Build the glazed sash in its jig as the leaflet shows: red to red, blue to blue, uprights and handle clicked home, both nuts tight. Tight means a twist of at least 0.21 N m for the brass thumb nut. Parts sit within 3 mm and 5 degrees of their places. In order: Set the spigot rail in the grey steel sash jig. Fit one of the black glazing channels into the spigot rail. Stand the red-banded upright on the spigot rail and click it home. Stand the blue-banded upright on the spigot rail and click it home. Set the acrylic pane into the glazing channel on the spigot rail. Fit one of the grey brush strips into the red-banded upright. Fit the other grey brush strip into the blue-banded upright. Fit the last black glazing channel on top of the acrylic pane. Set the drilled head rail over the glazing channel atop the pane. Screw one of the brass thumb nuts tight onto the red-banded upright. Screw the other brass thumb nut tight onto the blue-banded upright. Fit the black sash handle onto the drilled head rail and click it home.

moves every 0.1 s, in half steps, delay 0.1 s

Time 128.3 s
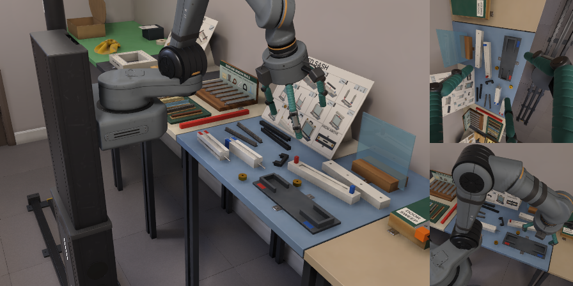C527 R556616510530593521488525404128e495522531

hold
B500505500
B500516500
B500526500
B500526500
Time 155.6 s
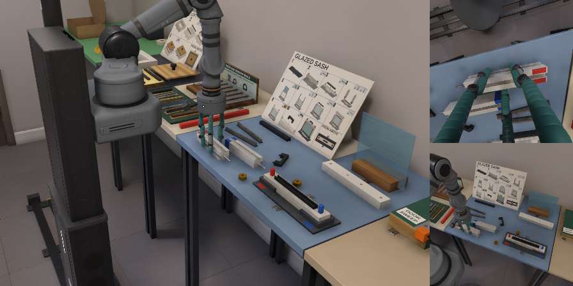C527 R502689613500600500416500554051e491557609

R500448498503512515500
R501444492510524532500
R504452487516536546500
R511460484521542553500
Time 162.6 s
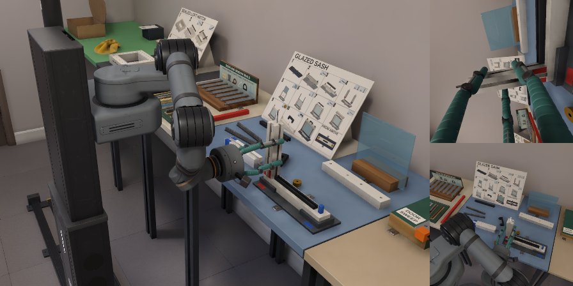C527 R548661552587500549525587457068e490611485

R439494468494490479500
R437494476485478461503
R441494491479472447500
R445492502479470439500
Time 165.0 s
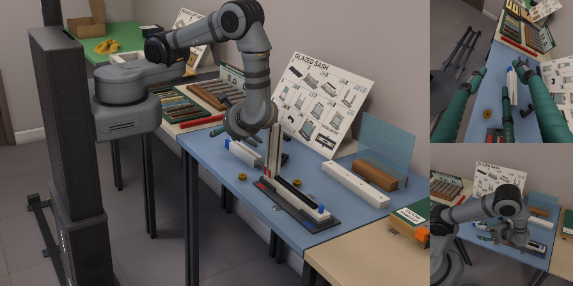C527 R512656577473559576504422562071e518559530

R518508544460460454500
R522510545461458456500
R526512545463458457500
R531516544465456457500
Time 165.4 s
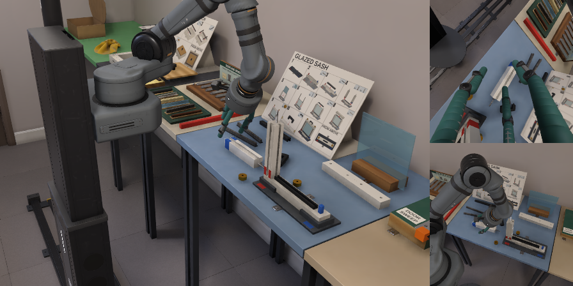C527 R516658587479586547460449576071e508543559

R535520543468456455500
R537524541470456454500
R535528533472458454500
R530530526477462457500
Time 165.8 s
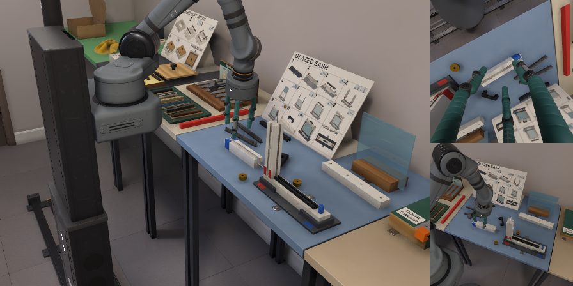C527 R524663597499598521425486564071e497538581

R521528516484472465500
R513524506488482475500
R506514499494492487500
hold
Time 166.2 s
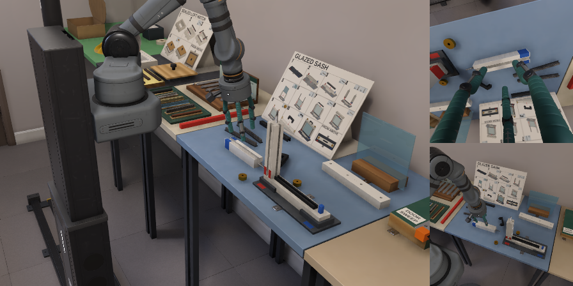C527 R528668600519598511413511549071e488543590

hold
R500502500
hold
hold
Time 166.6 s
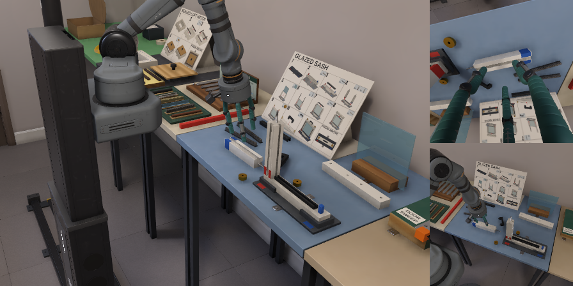C527 R528668600520597511414512549071e487544590

R500520500494500509500
R500538500489500518500e587512522
R504546499488500522500e602518521
R502548498488498520500e592526521
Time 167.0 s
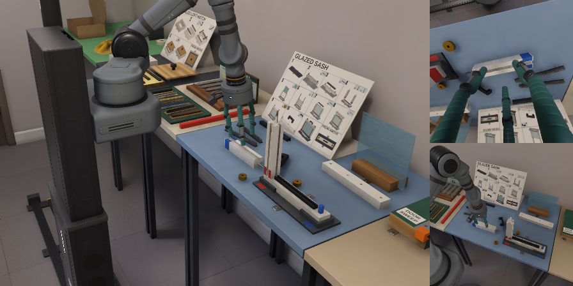C527 R528674600511599506413507548071e496545593

R498546498490500519500
R498542500494500511500
R500538502497500504500
R502534502
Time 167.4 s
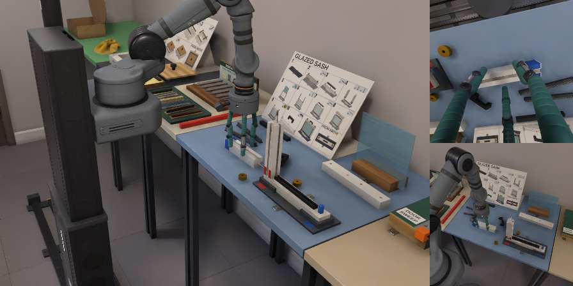C527 R528683600500600500412500548071e512552597

R502530500
R500518500
hold
hold
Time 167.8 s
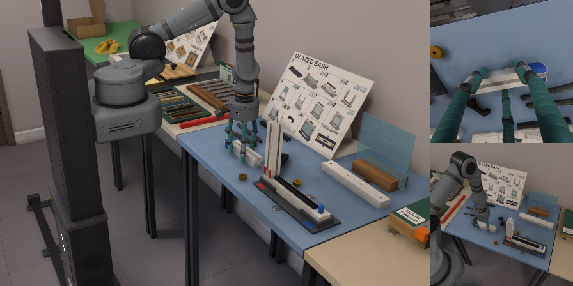C527 R528689600500600500412500548071e515557597

R500498500500500500460
R500500500500500500460
R500500500500500500460
R500500500500500500460
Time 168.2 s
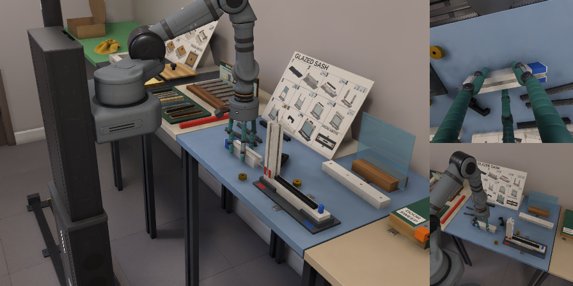C527 R528689600500600500412500548059e514557597

R500500500500500500460
R500500500500500500490
R500500500500500500490
R500500500500500500490
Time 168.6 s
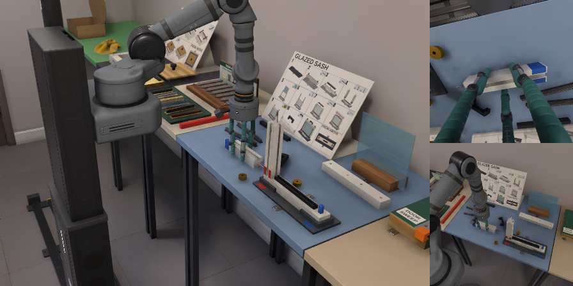C527 R528689600500600500412500548052e514557597

hold
hold
R500470500
R500440500
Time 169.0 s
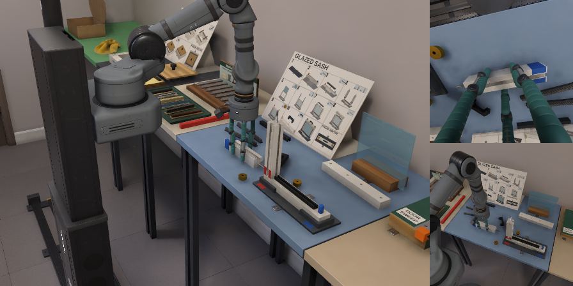C527 R528688600500600500412500548051e514557597

R500416500
R498408500
R500404500
R500404500
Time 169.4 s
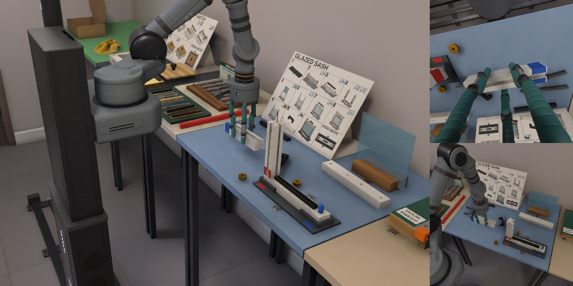C527 R528670600501600500412501548051e506543595

R500406500500500502500
R500406498
R500404500
R502404500
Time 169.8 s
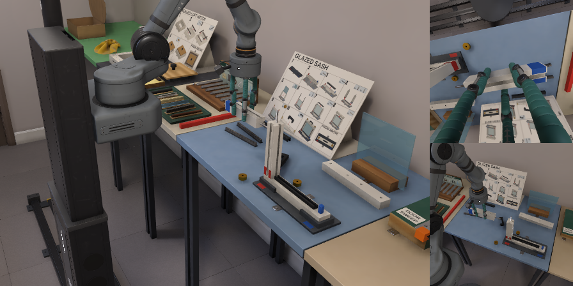C527 R528649600500600500412500548051e493530592

R502404500
R502406500
R500408500
R500414500
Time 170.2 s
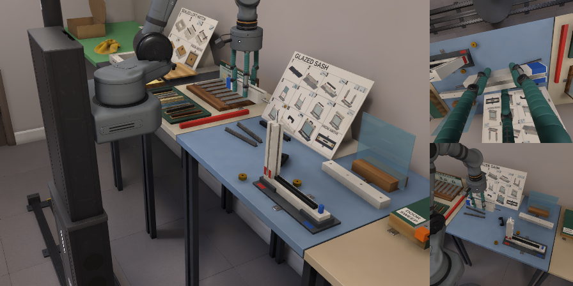C527 R528628600500600500412500548051e480523588

R502432500
R502454500
R502478498
R502494500
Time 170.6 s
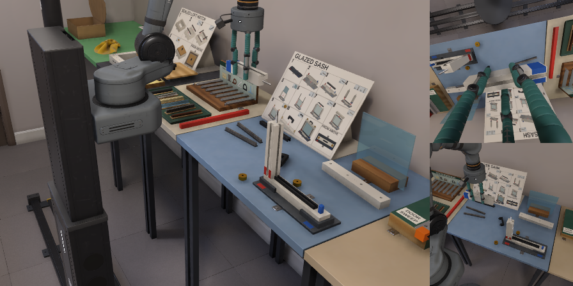C527 R528615600500600500412500548051e474521585

hold
hold
B500499500
B500492500
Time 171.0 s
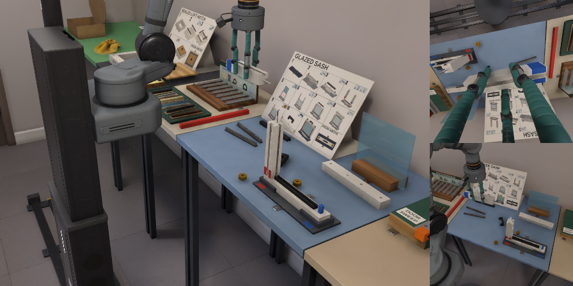C527 R528615600500600500412500548051e475521585

B500478500
B500462500
B500451500
B500445501
